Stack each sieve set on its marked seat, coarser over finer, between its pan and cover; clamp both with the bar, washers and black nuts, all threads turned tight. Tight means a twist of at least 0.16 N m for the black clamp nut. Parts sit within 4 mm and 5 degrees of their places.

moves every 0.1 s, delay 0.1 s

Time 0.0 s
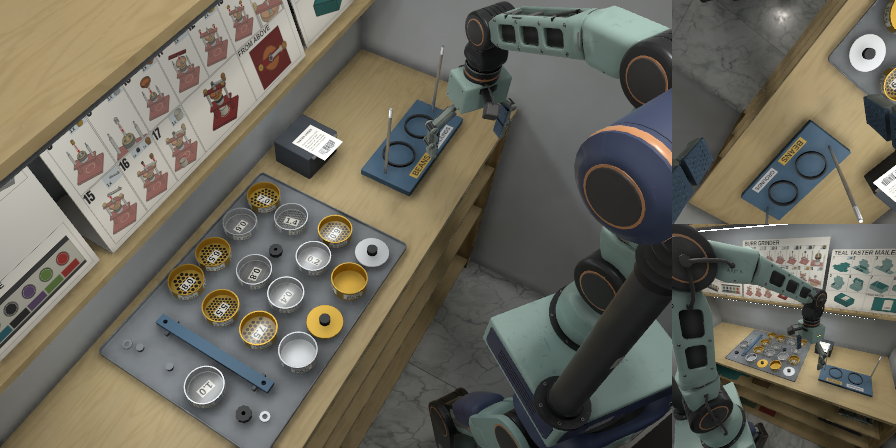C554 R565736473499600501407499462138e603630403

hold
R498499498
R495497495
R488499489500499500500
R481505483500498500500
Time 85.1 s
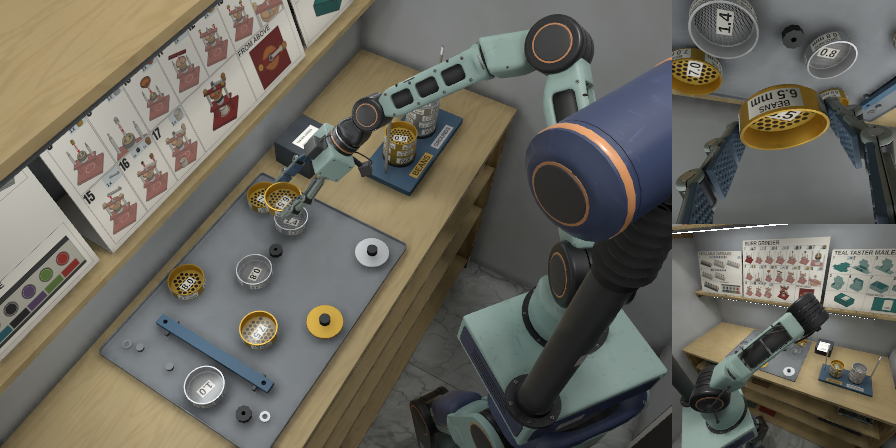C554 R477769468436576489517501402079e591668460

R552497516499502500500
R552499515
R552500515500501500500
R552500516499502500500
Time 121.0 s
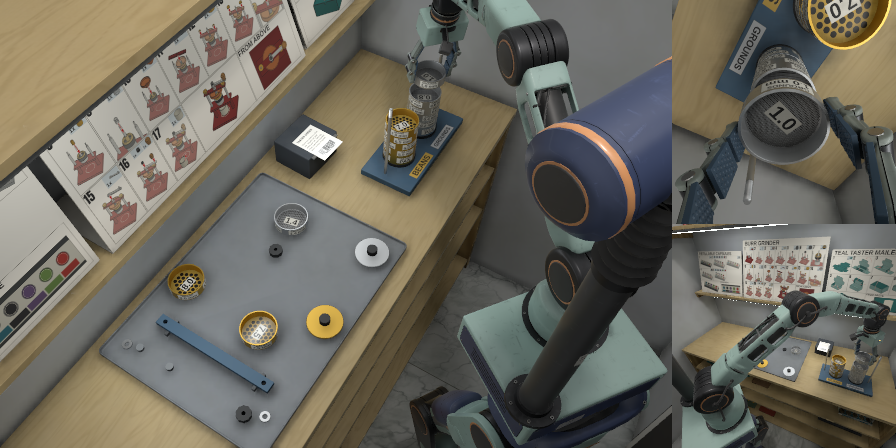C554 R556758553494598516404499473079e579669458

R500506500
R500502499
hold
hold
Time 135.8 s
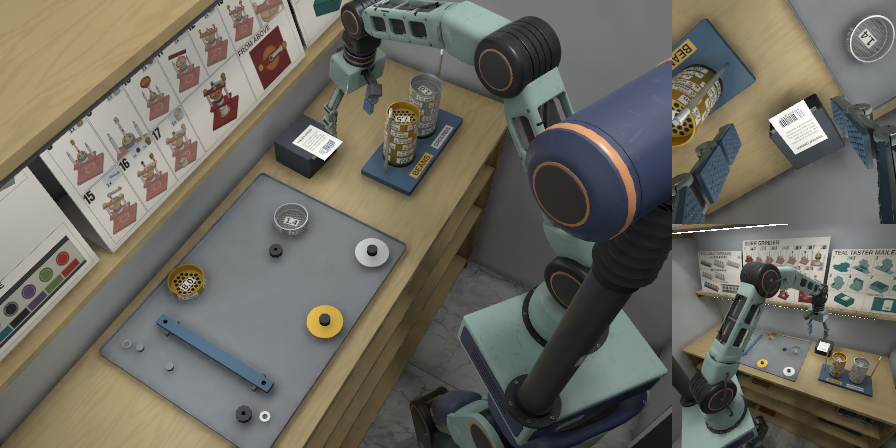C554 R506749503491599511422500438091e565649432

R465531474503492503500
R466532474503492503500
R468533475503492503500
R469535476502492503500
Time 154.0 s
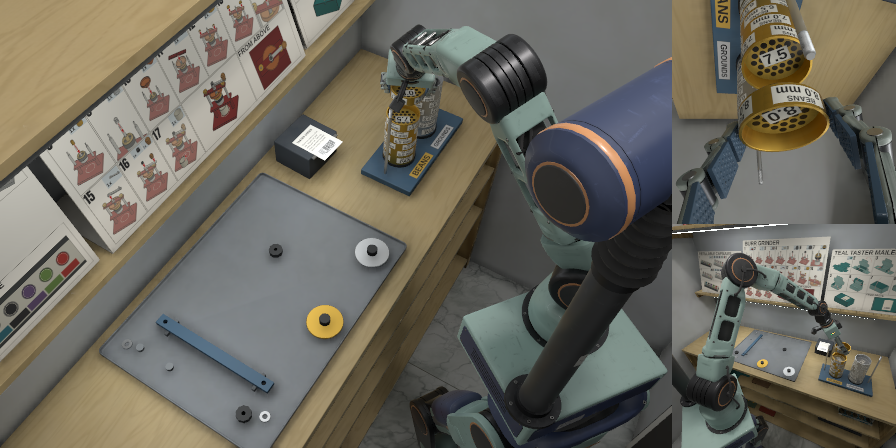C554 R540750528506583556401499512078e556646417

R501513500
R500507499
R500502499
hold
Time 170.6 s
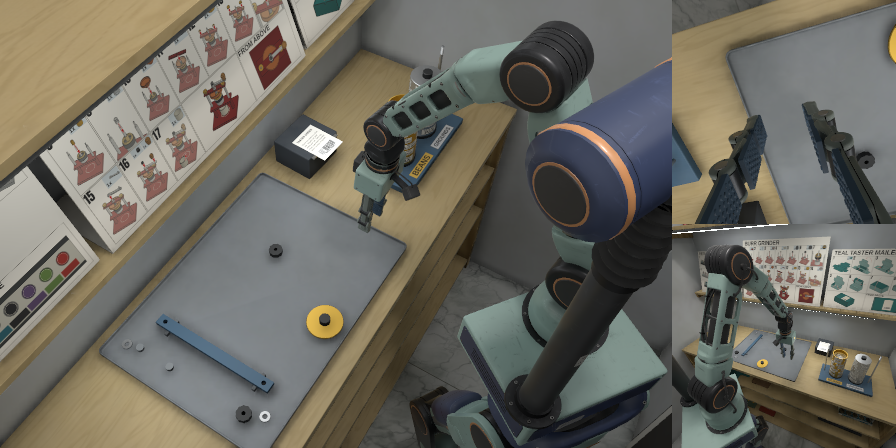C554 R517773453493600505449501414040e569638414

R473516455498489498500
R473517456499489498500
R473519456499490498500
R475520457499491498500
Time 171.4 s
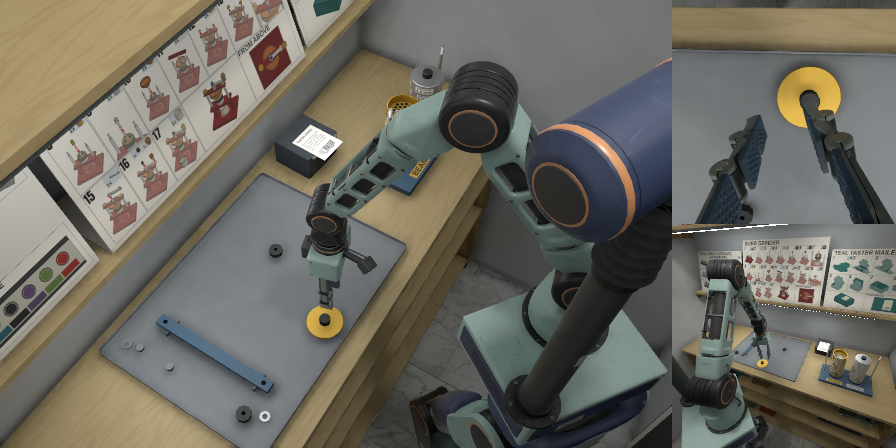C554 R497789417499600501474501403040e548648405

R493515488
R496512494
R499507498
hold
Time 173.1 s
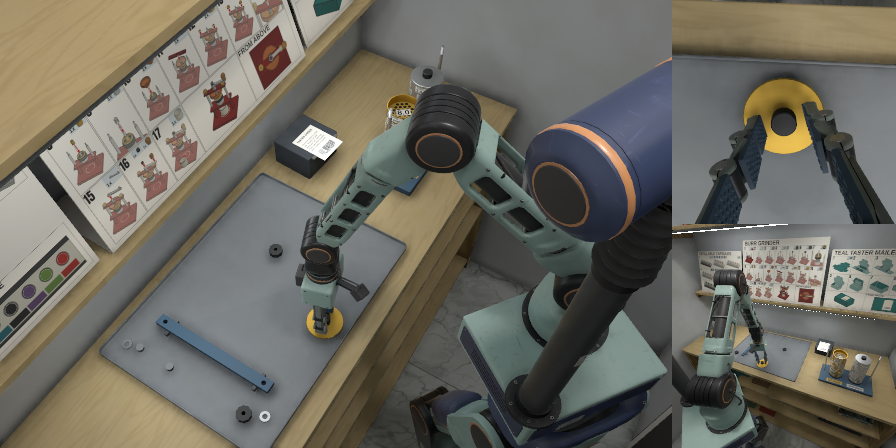C554 R494802412499600500476500403037e538657405

hold
hold
hold
R500500500500500500493
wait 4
R500493501
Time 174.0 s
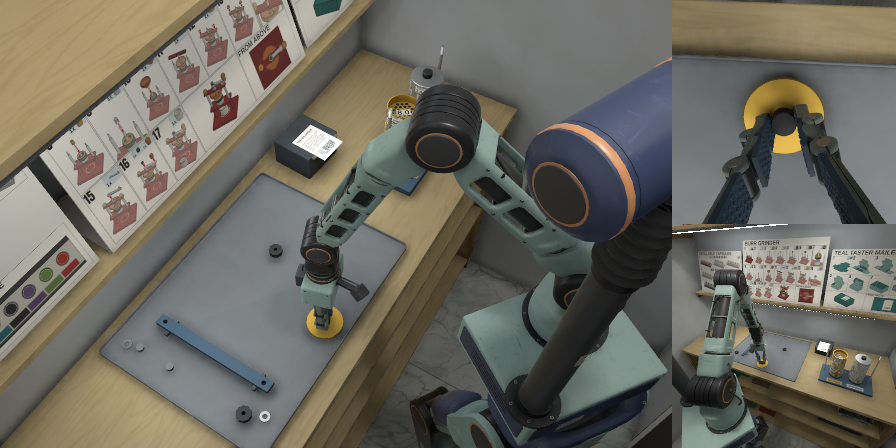C554 R494802412499600500476500403022e538657405

R502485503
R508481511
R514480520499502500500
R520478529499504500500
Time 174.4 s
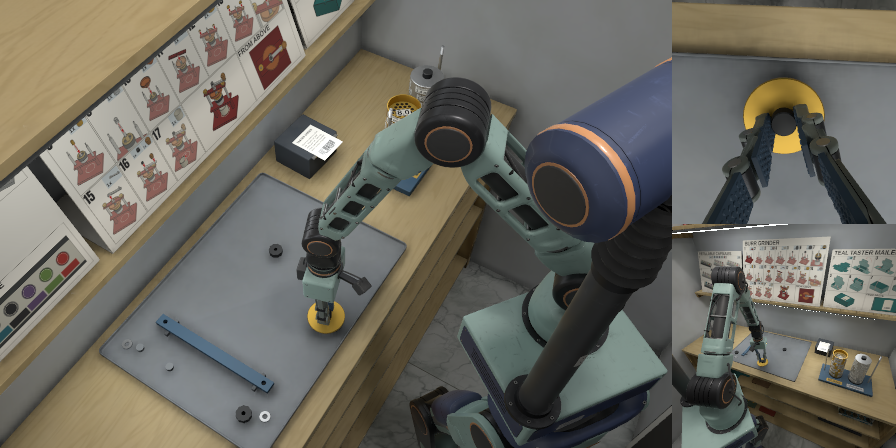C554 R496797414499600500476500403022e542653405

R525476535500506500500
R528475539500508500500
R529475541500510499500
R529477542500511499500
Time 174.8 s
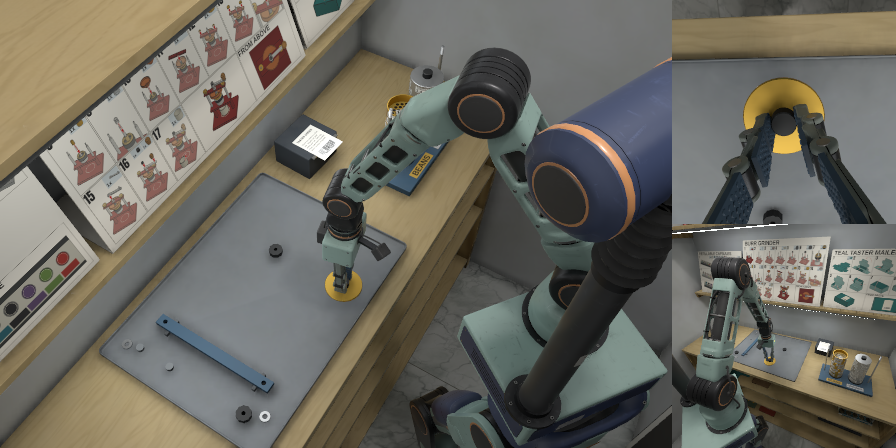C554 R506787429498600500467499406022e554646411

R529477542500511500500
R529477541500511500500
R529477542500512499500
R529477543500513499500
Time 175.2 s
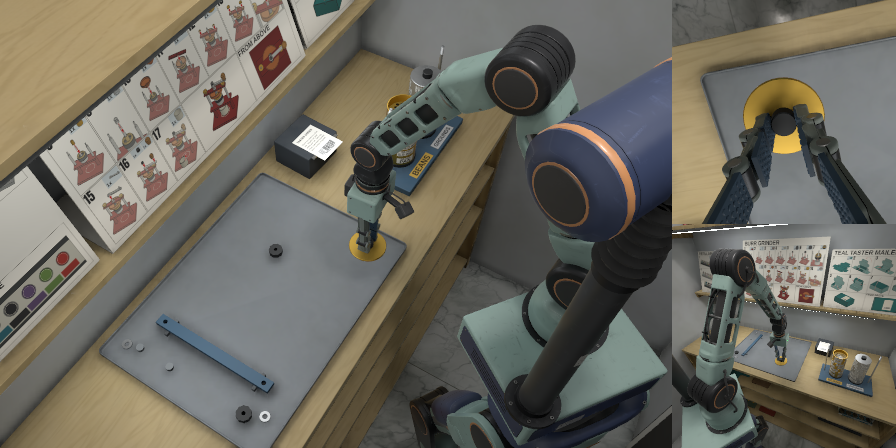C554 R519777447498600499452499412022e566640415

R529477543500513499500
R529478543501513499500
R528478543501513499500
R527478543500513500500
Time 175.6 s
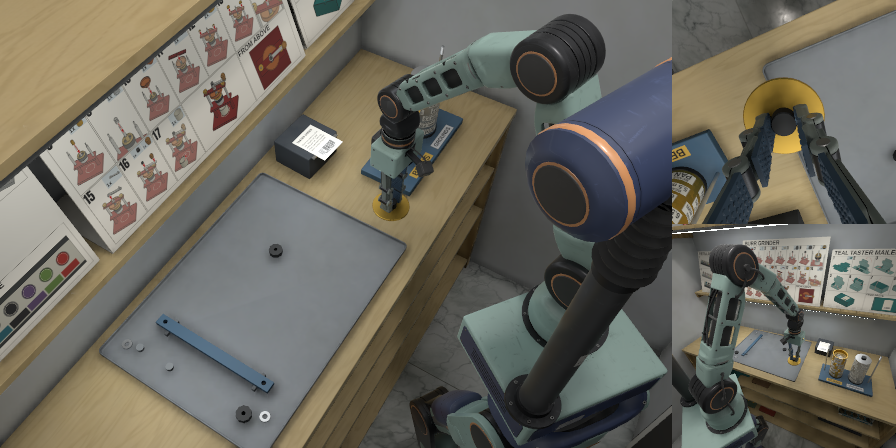C554 R531767466499600499436499423022e574638418

R526479544500512500500
R525479546500512500500
R523479546501512499500e500506514
R521480548501512499500
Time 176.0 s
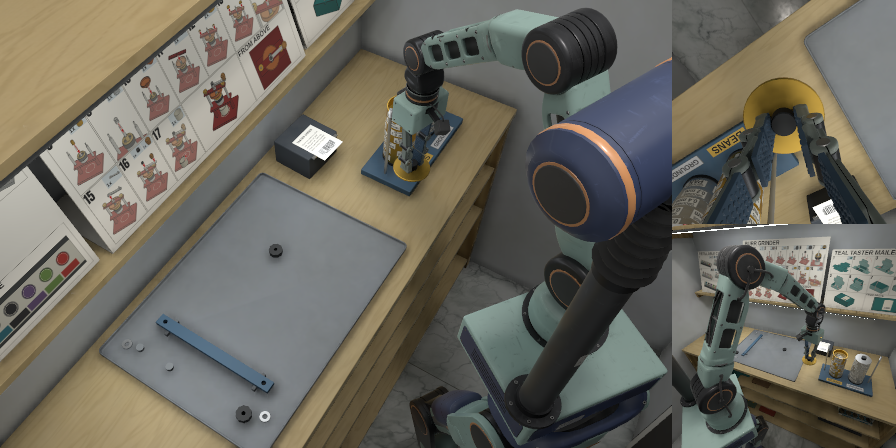C554 R542757486499600499423499437022e578639423

R516482549501511500500
R510483551501510500500
R501487550500510500500
R490494545500508500500
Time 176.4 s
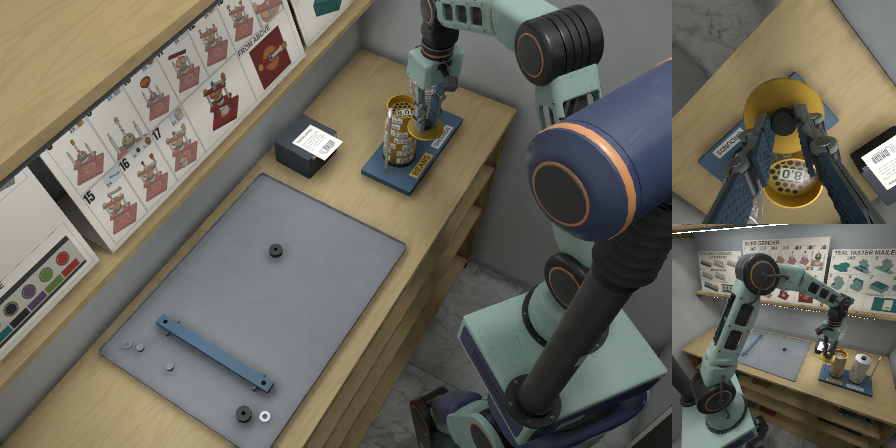C554 R550749507499600499413499451022e577644432

R482500539501506500500
R481503530502504500500
R483505523502503500500
R489507516
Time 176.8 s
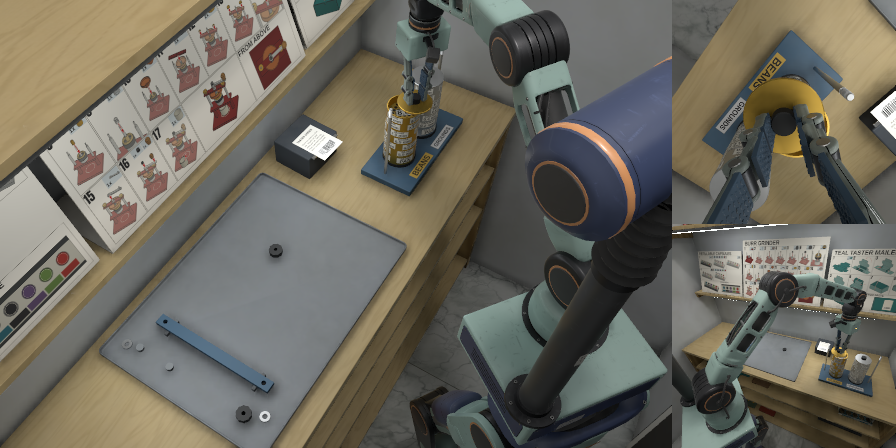C554 R544748524500600499409499460022e572656445

R493508510
R497505504
R499502500500500500500
hold
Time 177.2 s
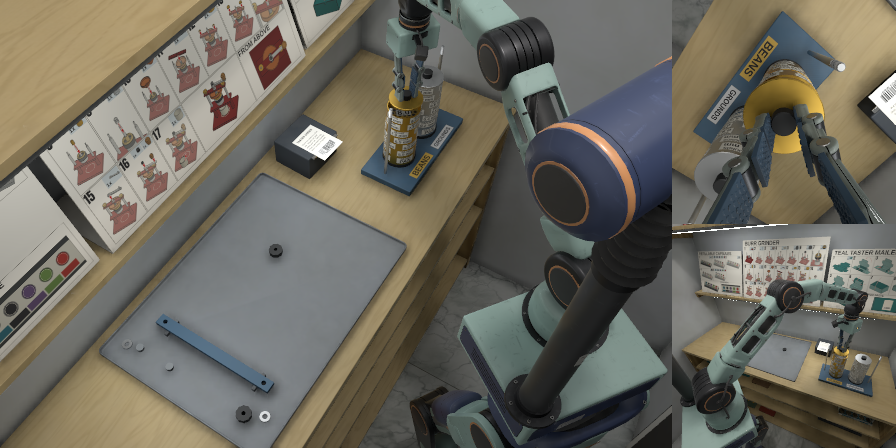C554 R540751529500600500408500461022e570662449

R500499500
hold
R501500500
R500504500
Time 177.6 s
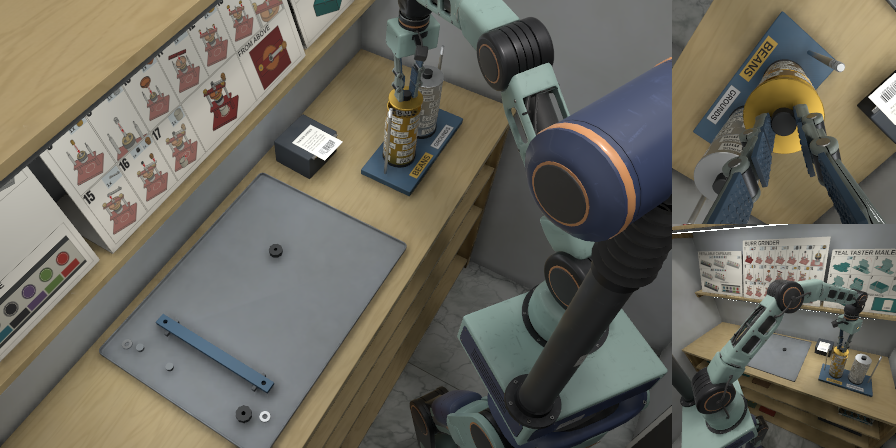C554 R540751529500600500408500461022e570662449

R499508501501500500500
R498511501
R499510501
R500508500
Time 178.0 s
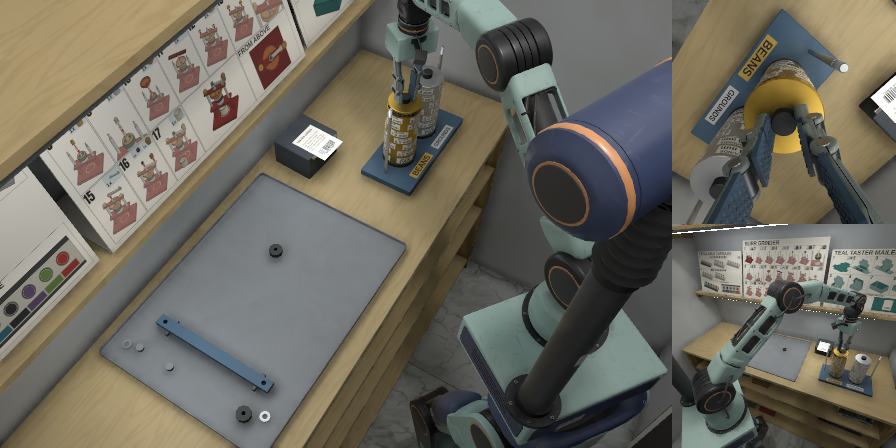C554 R540754529500600501408500461022e569662449

R500506500
R500504500
R500503500500500500517
hold
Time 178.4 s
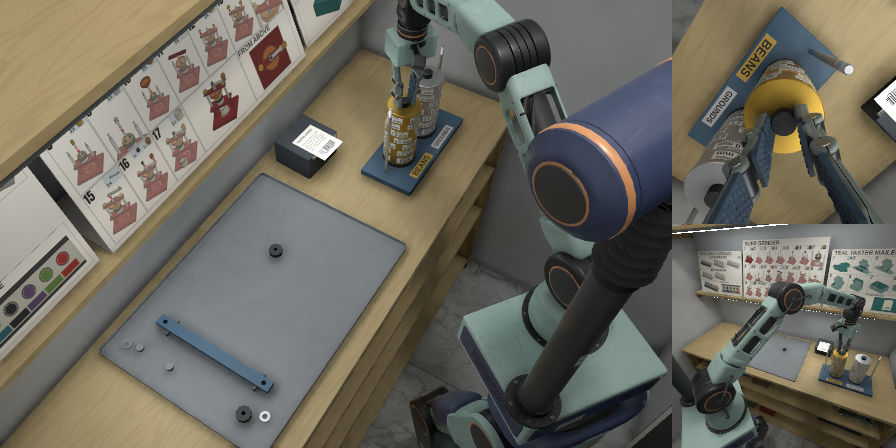C554 R540757529500600501408500461022e569663450

R500501500
hold
hold
hold
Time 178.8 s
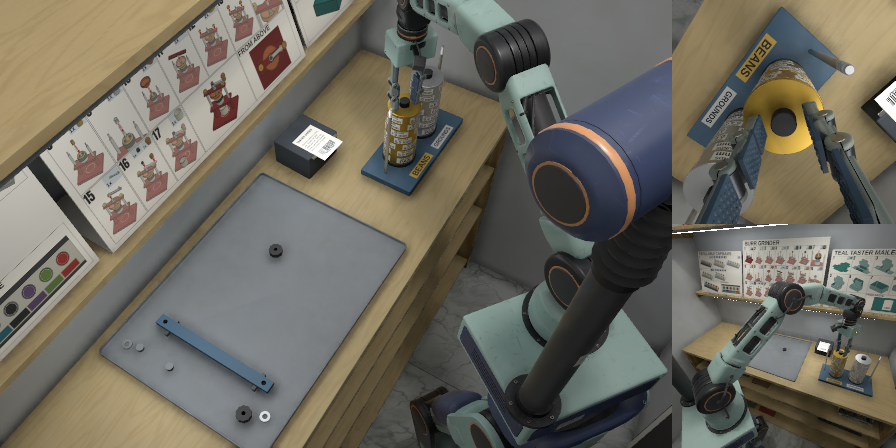C554 R540757529500600501408500461040e569663450

R500492500
R500483499
R497474495
R493470489501499501500
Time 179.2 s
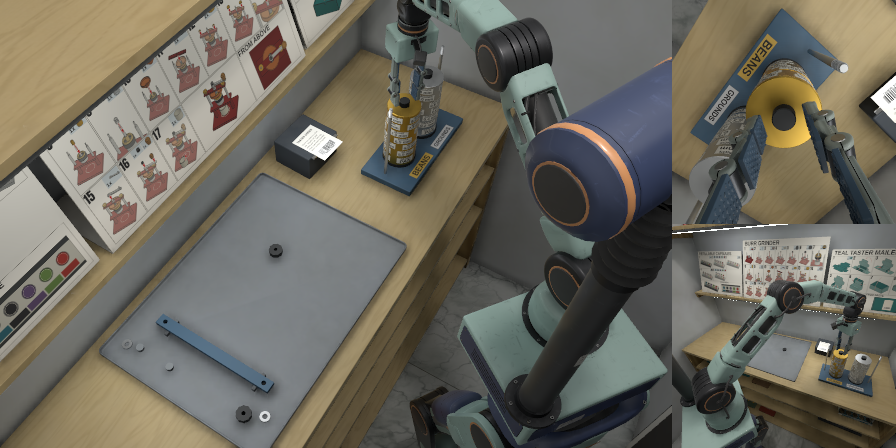C554 R540752529500600501408500461040e569662449

R484472476501498501500
R477478464501497500500
R472486457501496500500
R471494454501495500500
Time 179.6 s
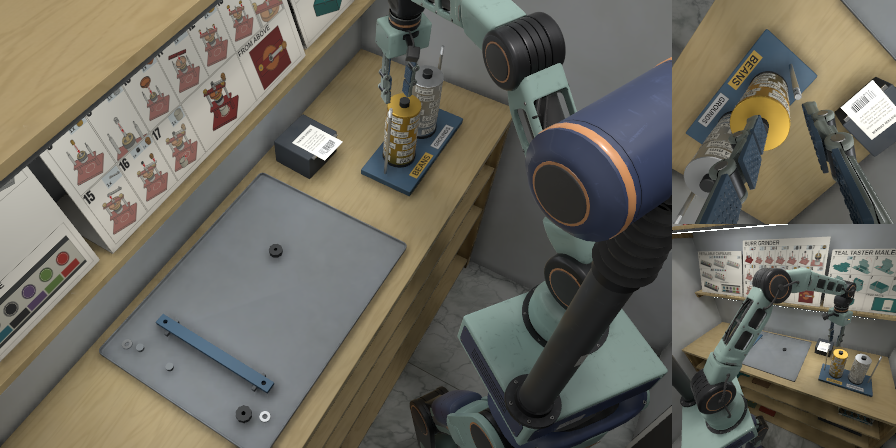C554 R532741517499600503409500458040e569653440

R471500453500495500500
R470504453500495501500
R471508453501494501500
R472511453501494501500
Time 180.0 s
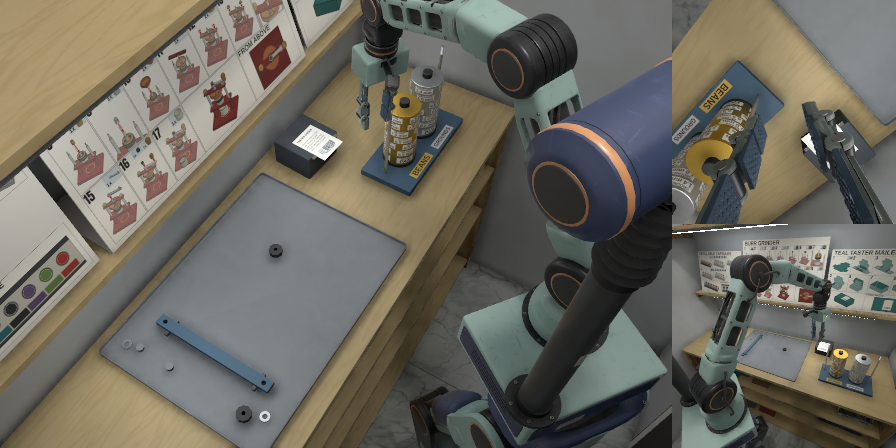C554 R519742496497600504413500451040e568644426

R471513453501494501500
R472514454501494501500
R472516454501493501500
R472517454501493501500
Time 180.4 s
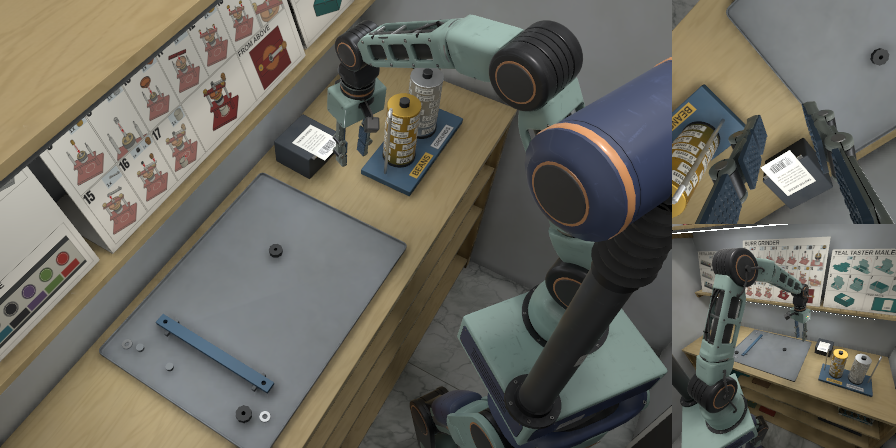C554 R507748475496600506418500443040e567640417

R473518454501493501500
R473518454501493501500
R473519455501493501500
R474520455501493502500
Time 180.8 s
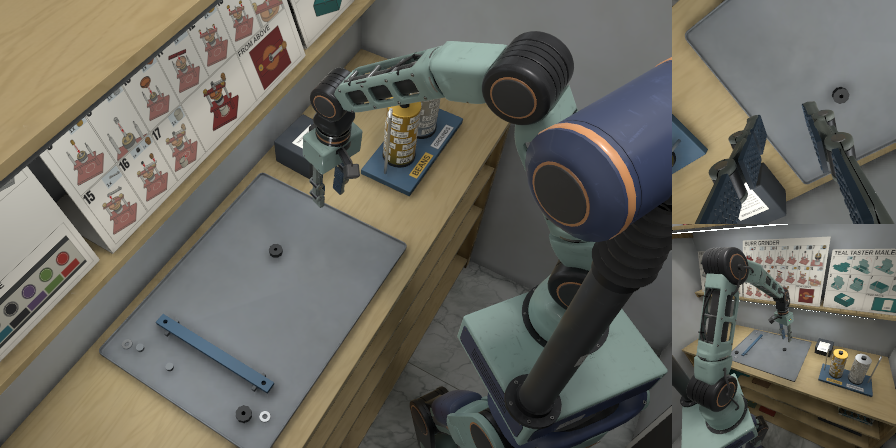C554 R495756455494600508425500434040e563640410

R474520455501494502500
R474520455501494501500
R473521455501493501500e480508483
R473522455501493502500
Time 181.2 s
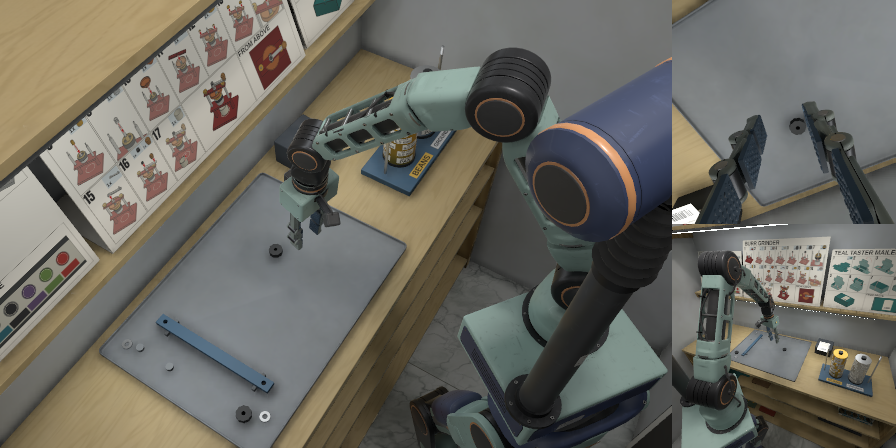C554 R484765435491599509431500427040e556642405

R474522455501494502500
R475522456501494502500
R474522455501494502500
R473522456501495502500
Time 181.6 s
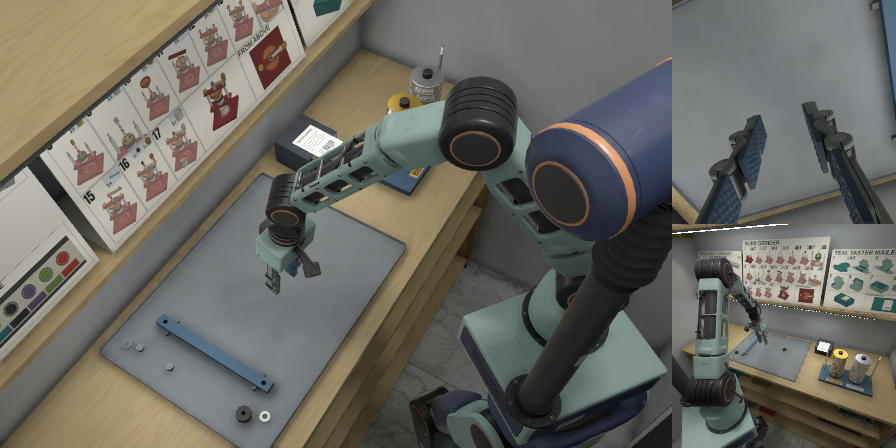C554 R473774416488599510438500421040e547647397

R474522457501495501500
R475522458500495501500
R477521461500496502500
R480520466500496502500
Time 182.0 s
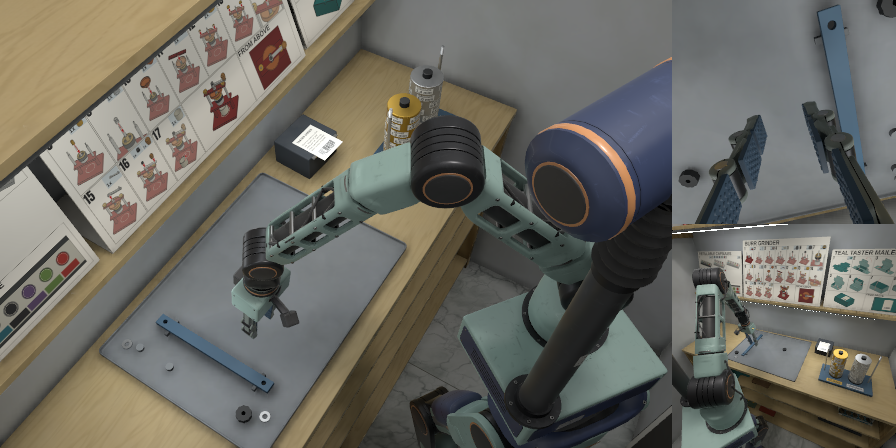C554 R462784397486599510444500417040e537655388

R484517472
R487514478500498501500
R491512484
R494510489
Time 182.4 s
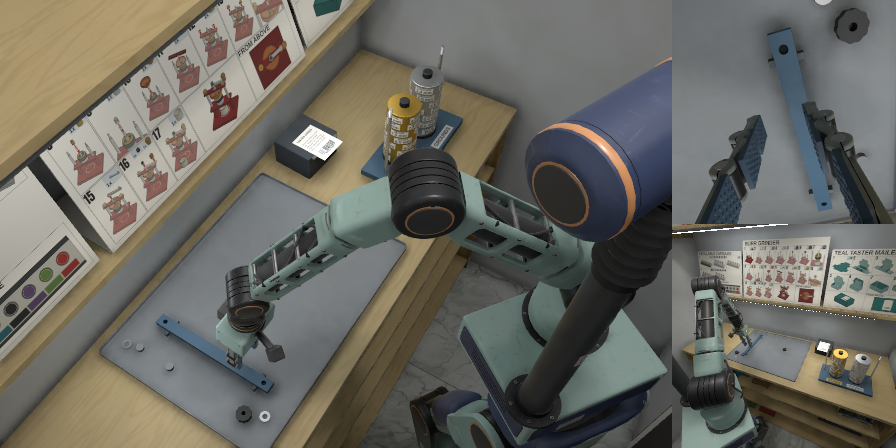C554 R455791385485598510447500415040e530662381

R497506496
hold
hold
hold
